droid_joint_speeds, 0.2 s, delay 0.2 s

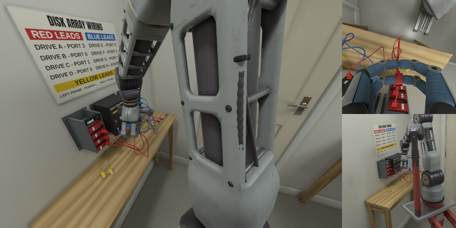R joints 4 9 120 6 48 -145, 713 -16 1055, 6 7 -100, -73 68 0, 0, tips 19 -7 130, 18 6 129, -18 14 130, -18 -14 130. Torso joints 419. Base. Camera 276 132 1414, 65 -56 -51, -65 -76 0

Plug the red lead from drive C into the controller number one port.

[-0.03, 0.43, -0.45, -0.07, 0.05, 0.52, 1.00, 0.000, 0.000, 0.000, 0.000, 0.000, 0.000, 0.000, 0.000, 0.000, 0.000, 0.000, 0.000, 0.000, 0.000, 0.000, 0.00]
